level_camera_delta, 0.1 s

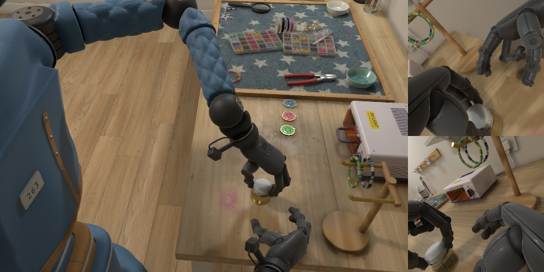R 154 698 427, -20 42 88, 98 0 22, 72, tips 17 3 123, 28 91 125, 6 91 125, -13 40 67. L 136 689 512, 0 100 0, -94 0 34, 35, tips 17 -20 123, 26 -70 124, 6 -71 124, -14 -43 57. Camera 742, 0 71 70, 100 1 0

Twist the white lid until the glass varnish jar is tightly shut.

R499502509500500500499t500500501i500500500m500500500r500500500 L497506501500536501485t503469491i499514496m500515495r500500500
